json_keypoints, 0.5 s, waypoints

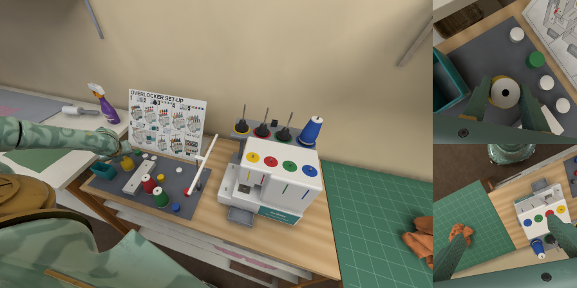R 323 -129 644, 0 0 -100, 0 100 0, 110. L 339 649 86, 27 42 -87, 83 -56 -1, 37. Base. Head 30 45. Camera 127 41 646, 62 35 -70, 50 -87 0
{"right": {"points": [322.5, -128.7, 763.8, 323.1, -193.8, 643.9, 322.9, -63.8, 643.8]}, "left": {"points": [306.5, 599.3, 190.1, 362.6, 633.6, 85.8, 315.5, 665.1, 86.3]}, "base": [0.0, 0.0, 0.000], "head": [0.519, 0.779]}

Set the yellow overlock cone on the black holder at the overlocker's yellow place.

{"right": {"points": [322.7, -128.9, 763.8, 323.3, -194.0, 643.8, 323.1, -64.0, 643.8]}, "left": {"points": [324.3, 568.8, 261.5, 378.7, 602.1, 157.3, 341.8, 630.7, 157.6]}, "base": [0.0, -0.1, 0.000]}
